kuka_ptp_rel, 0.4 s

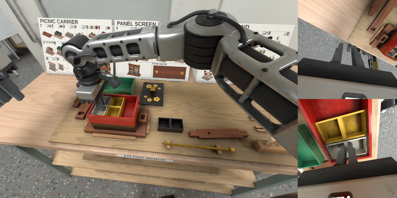R joints 96 -7 -102 67 -79 80 -2, 443 103 99, 0 1 -100, -96 26 0, 7. L joints 103 64 -92 99 -83 98 -144, 439 330 194, -1 0 -100, 0 -100 0, 24. Torso joints 373. Base. Head -10 46. Camera 119 -14 448, 68 -12 -72, -17 -98 0

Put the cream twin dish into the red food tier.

R: PTP_REL {A1 -0.12, A2 -0.04, A3 -0.13, A4 -0.03, A5 -0.11, A6 -0.11, A7 0.03}
R: GRIP(23.8)
